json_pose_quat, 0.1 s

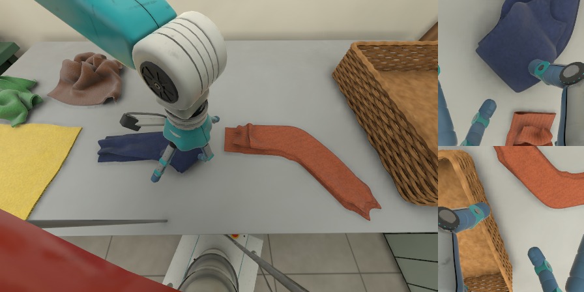R 403 -237 259, 0 -1 -100, 62 78 0, 60, tips 0 -37 124, 96 0 109, 0 36 123, -92 0 112. L 279 144 68, 6 17 -98, 31 93 18, 52, tips 0 32 123, 96 0 109, 0 -33 123, -93 0 111. Base. Head 20 60. Camera 139 23 374, 47 17 -87, 34 -94 0
{"right": {"position": [0.403, -0.237, 0.259], "rotation": [0.001, 0.330, 0.944, -0.003], "gripper": 0.060, "thumb": [0.000, -0.037, 0.124], "index": [0.096, 0.000, 0.109], "middle": [0.000, 0.036, 0.123], "ring": [-0.092, 0.000, 0.112]}, "left": {"position": [0.279, 0.144, 0.068], "rotation": [0.014, 0.158, 0.983, 0.088], "gripper": 0.052, "thumb": [0.000, 0.032, 0.123], "index": [0.096, 0.000, 0.109], "middle": [0.000, -0.033, 0.123], "ring": [-0.093, 0.000, 0.111]}, "base": [0.000, 0.000, 0.000], "head": [0.351, 1.050]}

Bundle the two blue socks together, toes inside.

{"right": {"gripper": 0.059, "index": [0.096, 0.000, 0.108], "ring": [-0.096, 0.000, 0.108]}, "left": {"position": [0.279, 0.144, 0.058], "rotation": [0.020, 0.155, 0.982, 0.103], "thumb": [0.000, 0.033, 0.123], "ring": [-0.096, 0.000, 0.108]}, "head": [0.352, 1.049]}
